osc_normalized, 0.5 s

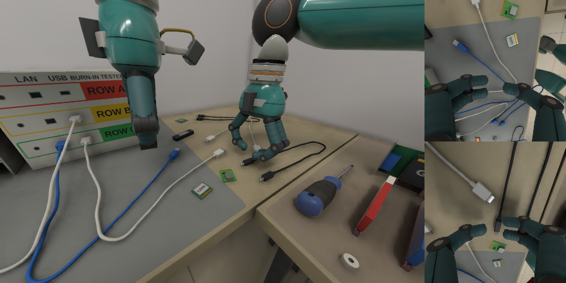R 460 -86 21, -5 5 -100, -77 -64 1, 24, tips 0 -22 130, 12 19 131, -12 19 131. L 379 95 100, -3 7 -100, -91 -42 0, 22, tips 0 20 129, 12 -19 130, -12 -19 130. Base. Head 0 29. Camera 194 0 197, 88 0 -48, 0 -100 0

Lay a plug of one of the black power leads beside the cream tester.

[-0.015, -0.010, -0.039, -0.007, 0.000, -0.035, 0.66, 0.000, 0.012, 0.002, 0.000, -0.003, 0.001, 0.000, -0.004, 0.000, 0.000, 0.000, 0.000, 0.000, 0.000, 0.000, 0.65, 0.000, 0.000, 0.000, 0.000, 0.000, 0.000, 0.000, 0.000, 0.000, 0.000, 0.000, 0.000, 0.000, 0.000]
